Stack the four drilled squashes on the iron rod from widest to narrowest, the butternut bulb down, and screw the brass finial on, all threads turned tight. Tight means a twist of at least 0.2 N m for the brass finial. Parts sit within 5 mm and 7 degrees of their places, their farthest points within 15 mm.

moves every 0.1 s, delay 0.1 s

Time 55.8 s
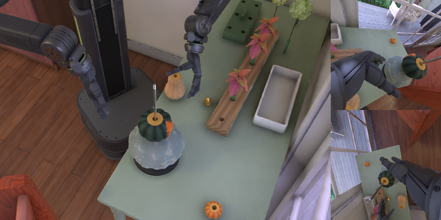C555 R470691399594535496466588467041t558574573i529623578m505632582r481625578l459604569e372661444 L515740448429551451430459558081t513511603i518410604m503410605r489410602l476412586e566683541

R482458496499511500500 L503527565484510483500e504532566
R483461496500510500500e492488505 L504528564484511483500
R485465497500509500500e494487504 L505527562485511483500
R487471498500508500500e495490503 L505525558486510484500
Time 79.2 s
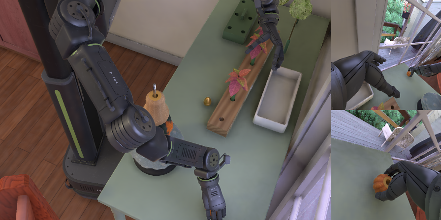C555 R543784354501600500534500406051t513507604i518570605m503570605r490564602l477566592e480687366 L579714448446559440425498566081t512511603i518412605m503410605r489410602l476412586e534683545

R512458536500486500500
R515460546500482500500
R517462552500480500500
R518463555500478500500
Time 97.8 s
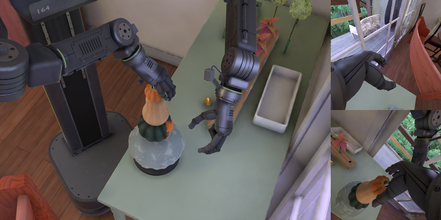C555 R497699408501600501593500464081t513490603i518587605m503589605r489587602l477585587e425630364 L526696368433573489458475587054t513493605i519427605m505427605r492466555l482467550e547644468

R497474499 L521528551513481493500r499500500
R492473492500501500500 L513531555513481494500e506491535
R485476484500502500500 L505534557512480494500e504495534
R478484476500503499500 L496536558512481495500e502499534
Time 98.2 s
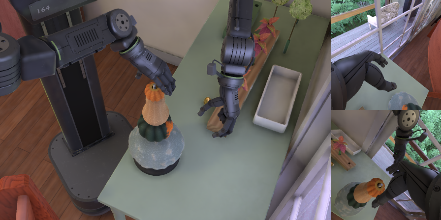C555 R495691406500600501593500463081t513490603i518589604m503589605r489591602l476588586e421624362 L533706385441580486438467572055t512494605i519427605m505427605r491466555l482467550e549641480

R473493470500504499500 L488538558511481495500e500505532
R470499468500504499500 L481538557509482495500
R469503468500504499500 L477538555508483496500
R469505469500504500500 L473538554507484496500
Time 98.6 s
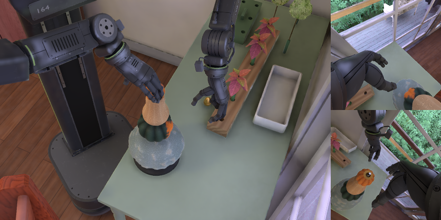C555 R485689395502600501591498458081t513490603i518589604m503589605r489591602l476588586e409623357 L528721406450585483422464551055t512494605i519427605m505427605r491466555l482467550e549643491

R468506470 L472538553507484496500
R467507471500502501500 L472539553507484496500
R466508472501502501500 L474540553507483496500
R465509472501502501500 L479541554507482495500e494518511
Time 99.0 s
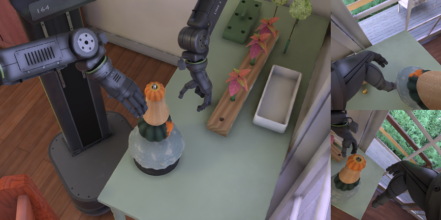C555 R476691387502600501590499456081t513490603i518589604m503589605r489591602l476588586e395624354 L521733422457588482413465535055t512494605i519427605m505427605r491466555l482467550e547649498

R465510473501502501500 L483542553508481495500
R466509473501502501500e457502499 L490542551509480494500
R466509473501502501500e457500501 L496542548509479493500
R466509473e456500503 L504540544509478493500
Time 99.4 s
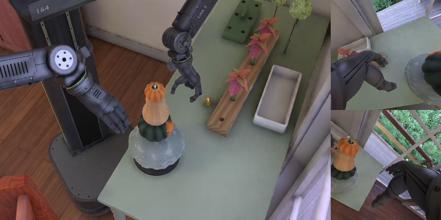C555 R463695377501600503589501454081t513490603i518589604m503589605r489591602l476588586e380625354 L518748440468593481405469509055t512494605i519427605m505427605r491466555l482467550e545656500

R466509474501502501500 L509538541510478492500
R465509475 L515536537510479492500
R464509476500503501500 L520535534510479492500
R464509477499504500500 L525533530510479492500
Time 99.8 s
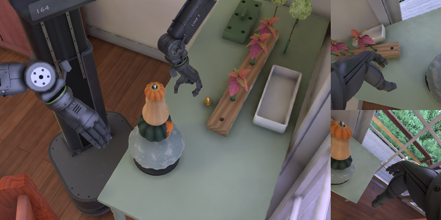C555 R453698369500600503588501452081t513490603i518589604m503589605r489591602l476588586e365626356 L523759451479596484404477486055t512494605i519427605m505427605r491466555l482467550e543662500

R464509478499505500500 L529532527510479492500
R465508481499505500500e460512514 L533530524510479491500e494516485
R468507484499505500500 L536529521510480491500e494516483
R472506487499504500500 L536526518509481492500e494515483
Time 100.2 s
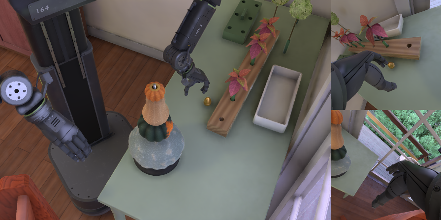C555 R441701362501600502585500447081t513490603i518589604m503589605r489591602l476588586e352629361 L536771460493599493409490459055t512494605i519427605m505427605r491466555l482467550e541668496

R477505490498504500500 L534522515508483493500
R483503493 L527517511506487494500
R488502496 L520511508505491496500
R493501499 L511506505503495497500
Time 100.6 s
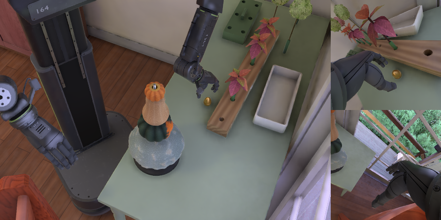C555 R435702360501600501583500445081t513490603i518589604m503589605r489591602l476588586e345631365 L545777463499600499416499446055t512494605i519427605m505427605r491466555l482467550e539672492

R496500500500501500500
hold
L500500500
hold
hold
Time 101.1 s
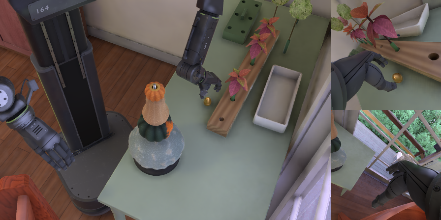C555 R435702360501600501583500444081t513490603i518589604m503589605r489591602l476588586e344631365 L546777463500600500417500445055t512494605i519427605m505427605r491466555l482467550e538673491

hold
hold
R499500501
L499500500
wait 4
L499506501t500499500i500502500m500502500
L499513501t500495500i500505500m500505500
L498521501m500505500
